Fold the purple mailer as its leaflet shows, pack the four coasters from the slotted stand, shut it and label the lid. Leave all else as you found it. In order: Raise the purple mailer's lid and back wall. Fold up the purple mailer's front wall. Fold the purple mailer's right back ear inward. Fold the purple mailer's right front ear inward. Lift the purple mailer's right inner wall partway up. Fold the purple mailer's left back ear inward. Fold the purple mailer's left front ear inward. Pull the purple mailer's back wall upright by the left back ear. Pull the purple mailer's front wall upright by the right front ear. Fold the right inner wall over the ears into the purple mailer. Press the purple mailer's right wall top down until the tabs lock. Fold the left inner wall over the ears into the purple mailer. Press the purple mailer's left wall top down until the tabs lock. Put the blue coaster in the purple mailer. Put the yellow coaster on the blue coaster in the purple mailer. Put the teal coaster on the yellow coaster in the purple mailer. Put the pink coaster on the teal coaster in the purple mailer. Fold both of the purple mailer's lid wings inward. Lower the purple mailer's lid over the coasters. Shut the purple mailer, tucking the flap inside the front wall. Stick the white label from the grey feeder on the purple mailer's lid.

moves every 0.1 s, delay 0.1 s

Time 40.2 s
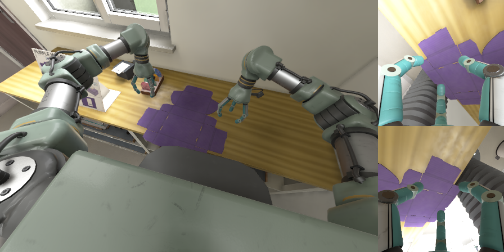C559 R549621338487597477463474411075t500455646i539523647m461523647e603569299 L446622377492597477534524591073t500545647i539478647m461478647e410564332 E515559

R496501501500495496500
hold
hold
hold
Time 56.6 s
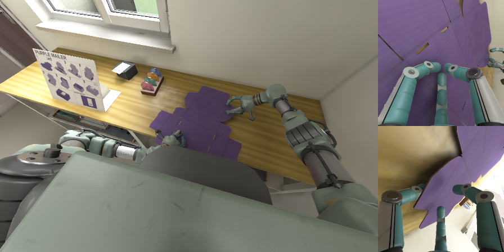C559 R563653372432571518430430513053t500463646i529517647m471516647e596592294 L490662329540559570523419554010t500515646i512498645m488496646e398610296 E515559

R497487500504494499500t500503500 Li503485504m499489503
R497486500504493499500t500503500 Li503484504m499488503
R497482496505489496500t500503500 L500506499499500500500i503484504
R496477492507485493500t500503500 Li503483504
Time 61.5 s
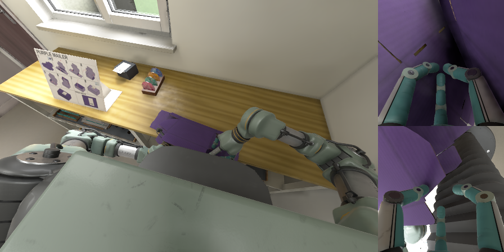C559 R531635296462592490504491401051t500466646i529517647m471517647e615596274 L492661332541557571523418553011t500514647i512495646m488493646e400611297 E515559

R509501508499499500500 L510508506 B489508498
R510501508t500504500 L510508507 B488509498
R511501509499498500500 L511507507497499501500i507469504 B488510498
R512501510 L512507507t500505501 B488510497
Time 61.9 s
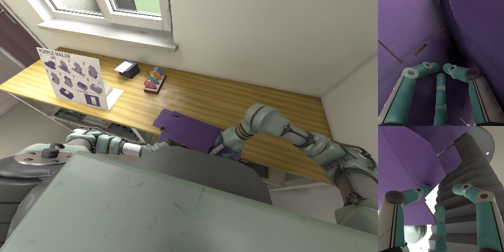C559 R535635300462592490505491401051t500466647i529517647m471517647e617595272 L496661335540557571522418553011t500514647i512495646m488493646e403612300 E515559

R512501511 L512507508i507468504 B487510497
R513501511 L512508509i507468503 B487510497
R513501511499499500500 L512508508498499500500i507467503m496490503 B487510498
R513501511 L512507508 B488510498
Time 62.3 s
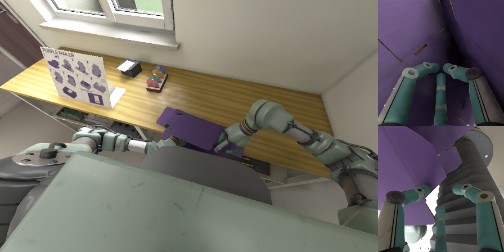C559 R540635304462592490506491401050t500467647i529517647m471517647e619593271 L500661339540557572522418553011t500514647i512495646m488493647e408614302 E515559

R512501511 L511507508497498501500 B488510498
R511501510 L510507507i507466503 B489509498
R510501509 L509508507 B489508498
R509501508499498500500 L508508506i508466503 B490507498
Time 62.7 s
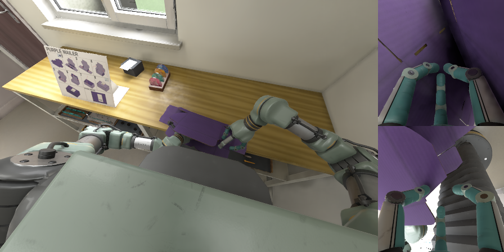C559 R545635308462592490506491401050t500468647i529517647m471517647e621592271 L505661343539557572522418553012t500514647i512494646m488493647e413615304 E515559

R508501507t500502500 L507508504 B492507498
R507502506 L506508503i508465503 B494506498
R505502505 L505508502 B495504499
R503502503 L503508501m496491503 B496503499
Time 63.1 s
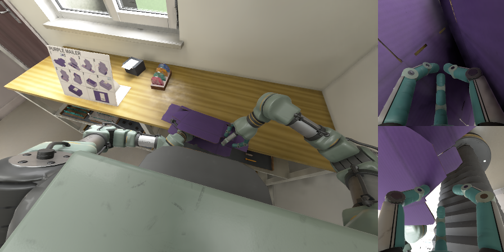C559 R548635311462592489507491401050t500468647i529517647m471517647e622591271 L508661346539557572521418553012t500515647i512494646m488493647e416615306 E515559

R502502501t500501500 L502508500
Li509464503
hold
R500502499t500500499
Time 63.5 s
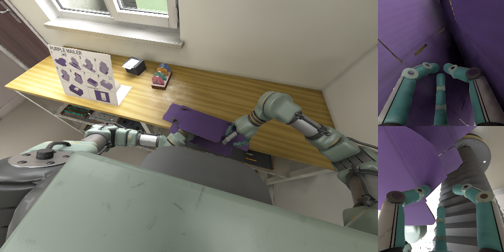C559 R549635312462592489507491401049t500468646i529517647m471517647e622591272 L509661347539557572521418553012t500515647i512494646m488492647e417615307 E515559

Rt500499500
Li509464503
hold
Lt500503501m495492503
Rt500499501 Lm495492503
Lm495493502
Lt500503500
Rt500499501 Li510464503
hold
R500499500500500500500t500496502i502501500m498501500 L500499500500500500500
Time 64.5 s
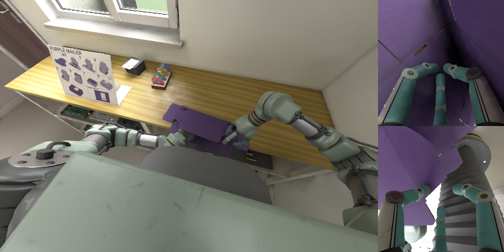C559 R549634312462592489508491401050t500468646i529517647m471517647e622591272 L508661347539557573521418553012t500514646i512493646m488492647e417615307 E515559

R498499498500501500500t500485501i509506500m490506500 L500499500500501500500m495494502
R496500495500503500500t500482501i510506500 L500500500500503500500
R493502492499504500500t500482501 L499502498499505500500m497498502
R492501492499505500500t500488500 L499503498498505500500i509477503m498500500
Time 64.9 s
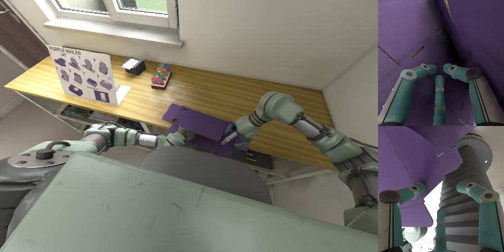C559 R548634311461592492505493400073t500453647i538522647m462522647e622591270 L508659347540556573523417551017t500514646i511488647m484488648e415614307 E515559

R498492504499504498500 L499504498498504500500t500499500i499500500m506506497
R506480519500502497500t500497500 Lt500496498i495507497m509508495
R514470533502502496500t500500501 Lt500494498i494508496m509507495
R518466539504503496500t500503500 Lt500502501i502501501m499501501
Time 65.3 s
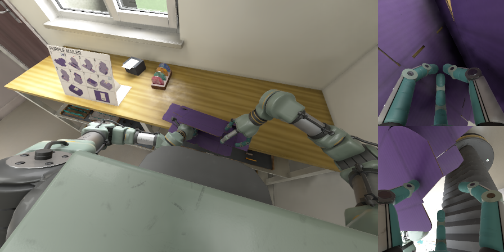C559 R550629316463593494500493400079t500447647i539523647m462522647e623586273 L508661346543557570525418551004t500510645i508494645m491494644e415612307 E515559

R519468540505504496500t500504500 L500498499t500504502
R521472542506505496500t500505500 L500496498
R522478544506505496500t500505500 L500484498
R523483546506506496500t500504500 L500470500i502499501
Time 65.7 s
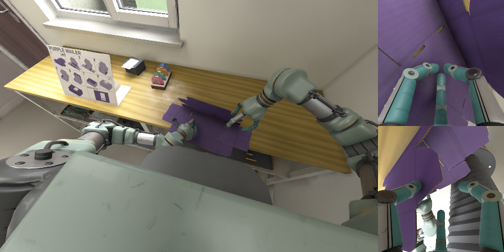C559 R557619330468595501495500400075t500452647i539523647m462522647e622578279 L508660346543557570525418552012t500514647i512493647m488493647e414612307 E515559

R523490548503509498500 L502468505494501501500
R524495548499513501500 L505477511486502502500
R524501546496516503500 L508488515480503503500
R522505541494516505500 L509493516478503503500
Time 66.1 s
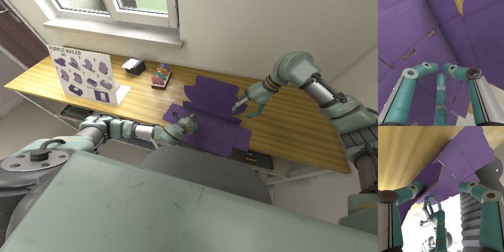C559 R565617348468595505482499402074t500454647i539523647m462522647e619575284 L510652349543566561527426561012t500514647i513493647m488493647e415606314 E515559

R522507534494516505500 L509494516478503503500
R524507527494515505500 L509494515477503504500
R527502517495513504500 L509494516477503504500
R530497507496510503500 L510494516477503504500
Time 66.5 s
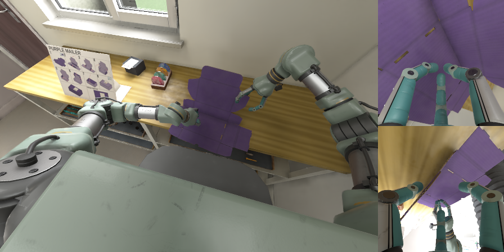C559 R573620358463593504465490407074t500454647i539523647m462522647e615574288 L513651354541582540533446577012t500514647i513493647m488493647e419594324 E515559

R531490496 L510494516477503503500
R531486486 L510495516477503503500
R518489474501504495500 L509498515478503503500
R500497462503507490500 L507501513479503503500
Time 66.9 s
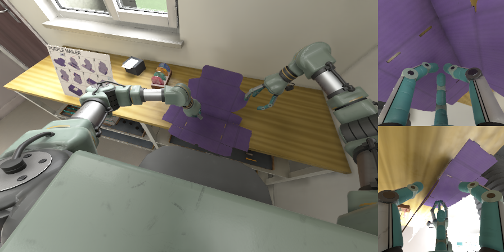C559 R583617355463593505459489409074t500454647i539523647m462522647e620572283 L516650359539591515537470588012t500514647i513493647m488493647e426585332 E515559

R484505452505510485500e523507469 L507509511482502502500
R477509446506512483500 L505519508487501502500
R474510446506512482500 L503525505492501501500
R472511449506513482500 L501523502
